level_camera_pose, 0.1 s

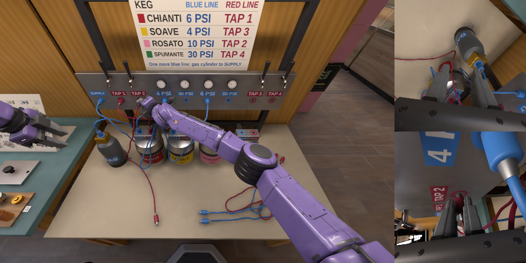R -253 423 555, -67 25 70, 35 94 0, 16. L -473 407 332, 15 94 31, -36 -24 90, 38. Base. Head 1 48. Camera 738, 0 74 67, 100 0 0
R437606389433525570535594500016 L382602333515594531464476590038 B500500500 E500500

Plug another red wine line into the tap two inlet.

R437606391433524571534594500000
